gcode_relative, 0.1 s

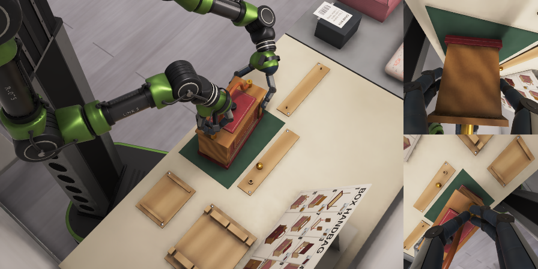R 391 -17 979, -1 0 -100, -93 -38 1, 0, tips 0 -9 145, 12 7 145, -12 6 145. L 453 179 872, -26 -77 -59, 95 -32 0, 95, tips 0 56 146, 12 -56 147, -12 -55 147. Base. Camera 551 -637 2039, -15 48 -86, 97 24 -4

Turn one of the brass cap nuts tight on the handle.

T1 G91 G1 X-0.3 Y-1.1 Z0.1 A-0.4 B0.2 C-10.4 S0.0
T2 G91 G1 X0.0 Y0.0 Z0.0 A0.0 B0.0 C0.0 S79.9
